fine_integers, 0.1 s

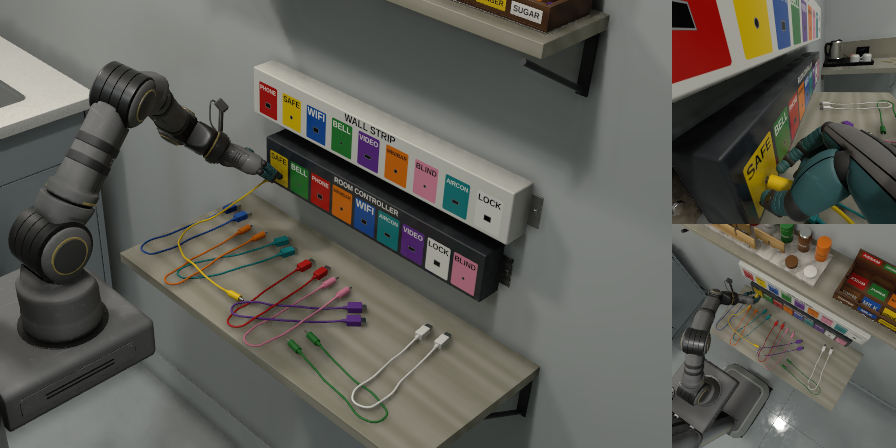R 586 63 144, 77 0 -64, -4 -100 -4, 12, tips 12 22 104, 13 57 105, 6 36 62. Base. Camera -531 -1205 1139, 60 58 -55, 71 -70 3
58579,6348,14395,-28261,778,-13230,1181,1216,2246,10423,1273,5734,10488,571,3641,6168,0,0,0

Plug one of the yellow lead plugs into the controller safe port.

57886,6289,14240,-27764,737,-14292,1163,1205,2292,10409,1300,5723,10485,568,3687,6235,9,8,0
